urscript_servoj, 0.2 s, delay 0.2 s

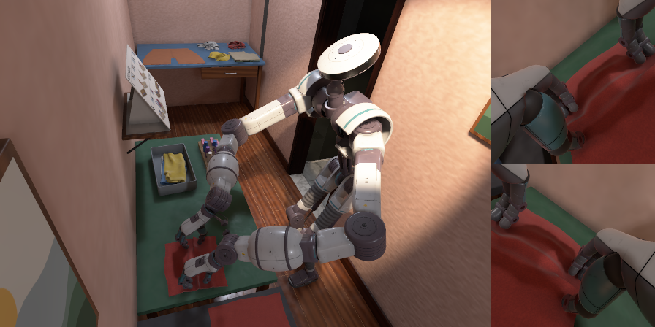R joints 86 3 -85 74 29 -75 75, 779 230 22, 1 0 -100, 100 3 1, 38, tips 21 29 153, 30 87 155, 6 88 154. L joints 95 61 -97 88 62 -36 33, 789 412 22, 0 1 -100, -99 15 0, 38, tips 21 -29 153, 30 -87 154, 6 -87 154. Torso joints 496. Base. Camera 861 1038 1110, -27 -74 -62, -96 29 7
servoj([1.5027, 0.0502, -1.4912, 1.2954, 0.5086, -1.3028, 1.3153]) # right
rq_move(173) # right
set_thumb([0.021, 0.029, 0.153]) # right
set_index([0.030, 0.087, 0.155]) # right
set_middle([0.006, 0.088, 0.154]) # right
servoj([1.6549, 1.0719, -1.6933, 1.5379, 1.0787, -0.6212, 0.5791]) # left
rq_move(173) # left
set_thumb([0.021, -0.029, 0.153]) # left
set_index([0.030, -0.087, 0.154]) # left
set_middle([0.006, -0.087, 0.154]) # left
set_torso([0.496])
set_base([0.000, 0.000, 0.0000])

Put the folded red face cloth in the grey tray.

servoj([1.5022, 0.0490, -1.4920, 1.2923, 0.5075, -1.3013, 1.3152]) # right
rq_move(213) # right
set_thumb([0.021, 0.033, 0.153]) # right
set_index([0.030, 0.083, 0.155]) # right
set_middle([0.006, 0.081, 0.154]) # right
servoj([1.6537, 1.0687, -1.6943, 1.5325, 1.0829, -0.6207, 0.5754]) # left
rq_move(199) # left
set_thumb([0.021, -0.036, 0.154]) # left
set_index([0.030, -0.082, 0.155]) # left
set_middle([0.006, -0.082, 0.155]) # left
set_base([0.000, 0.000, -0.0001])
